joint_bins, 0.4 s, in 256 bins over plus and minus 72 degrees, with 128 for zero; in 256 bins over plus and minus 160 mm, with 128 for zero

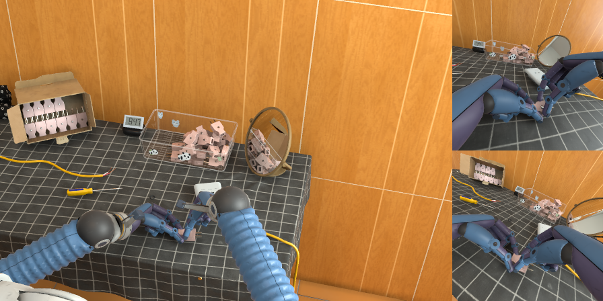R joints 33 52 -30 112 60 -58 34, 694 -280 641, -7 42 -91, 99 17 0, 7, tips 16 25 144, 15 60 142, 6 34 81, -9 31 70. L joints 34 6 -50 102 1 -53 92, 691 -254 623, 17 -80 -57, -98 -21 0, 9, tips 17 -23 145, 15 -59 143, 7 -35 72, -9 -34 61. Torso joints 218. Camera -521 -616 1936, 76 15 -64, 22 -97 3

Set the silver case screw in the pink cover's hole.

128 127 129 124 136 131 123 10 129 127 127 128 128 128 127 128 129 128 128 128 128 128 128 128 128 128 128 0 128 128 128 128 128 128 128 128 128 128 128 128 128
